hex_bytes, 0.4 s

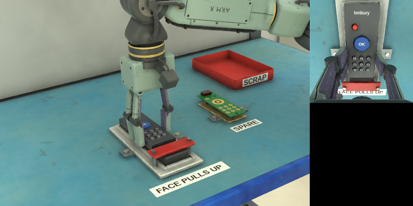R -26 401 731, 0 100 0, 86 0 51, 51. Camera 1319, -2 43 90, 100 5 0

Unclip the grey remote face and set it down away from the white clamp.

8008007EB800800800AA9
